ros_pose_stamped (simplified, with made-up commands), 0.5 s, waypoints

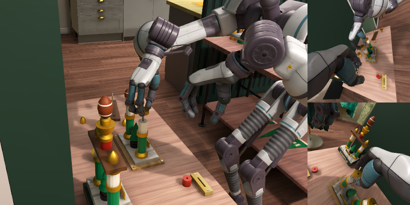R 741 149 219, 2 1 -100, 87 49 2, 30, tips 21 30 153, 34 80 155, 9 80 155. L 656 361 295, 0 0 -100, -57 82 0, 39, tips 22 -28 153, 33 -87 154, 9 -88 154. Base. Camera 1096 944 698, -39 -79 -47, -91 41 6
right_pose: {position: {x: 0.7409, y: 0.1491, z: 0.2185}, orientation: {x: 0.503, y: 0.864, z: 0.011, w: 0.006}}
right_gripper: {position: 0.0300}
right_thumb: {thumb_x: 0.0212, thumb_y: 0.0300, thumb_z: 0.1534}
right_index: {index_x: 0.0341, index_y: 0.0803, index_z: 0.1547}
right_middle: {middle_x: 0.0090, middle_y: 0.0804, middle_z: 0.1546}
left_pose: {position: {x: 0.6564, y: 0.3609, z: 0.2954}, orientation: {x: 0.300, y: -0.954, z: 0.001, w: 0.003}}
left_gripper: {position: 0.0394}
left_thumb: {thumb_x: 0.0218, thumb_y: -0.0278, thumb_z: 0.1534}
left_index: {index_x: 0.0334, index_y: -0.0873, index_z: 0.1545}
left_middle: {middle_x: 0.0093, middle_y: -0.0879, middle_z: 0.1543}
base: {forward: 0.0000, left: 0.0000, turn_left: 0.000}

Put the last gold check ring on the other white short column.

right_pose: {position: {x: 0.7405, y: 0.1493, z: 0.1964}, orientation: {x: 0.503, y: 0.864, z: 0.011, w: 0.006}}
right_gripper: {position: 0.0152}
right_thumb: {thumb_x: 0.0230, thumb_y: 0.0460, thumb_z: 0.1503}
right_index: {index_x: 0.0327, index_y: 0.0731, index_z: 0.1527}
right_middle: {middle_x: 0.0082, middle_y: 0.0733, middle_z: 0.1524}
left_pose: {position: {x: 0.6565, y: 0.3612, z: 0.2951}, orientation: {x: 0.300, y: -0.954, z: 0.001, w: 0.003}}
left_gripper: {position: 0.0393}
left_thumb: {thumb_x: 0.0217, thumb_y: -0.0277, thumb_z: 0.1534}
left_middle: {middle_x: 0.0092, middle_y: -0.0875, middle_z: 0.1542}
base: {forward: 0.0002, left: 0.0001, turn_left: 0.000}
